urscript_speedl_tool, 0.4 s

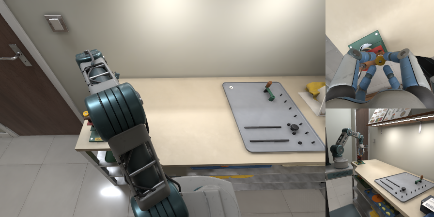R -234 565 434, 0 100 0, 35 0 -94, 33, tips 0 -26 157, 26 0 158, 0 26 158, -26 0 157. Base. Head -3 52. Camera 734, 0 78 62, 100 0 0

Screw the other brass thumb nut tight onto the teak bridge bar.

speedl(in_tool([0.000, 0.000, 0.002, 0.01, 0.00, -0.42]), a=5)
rq_move(202)
set_thumb([0.000, 0.000, 0.000])
set_index([0.000, 0.000, 0.000])
set_middle([0.000, 0.000, 0.000])
set_ring([0.000, 0.000, 0.000])
set_base([0.000, 0.000, 0.000])
set_head([0.00, 0.00])
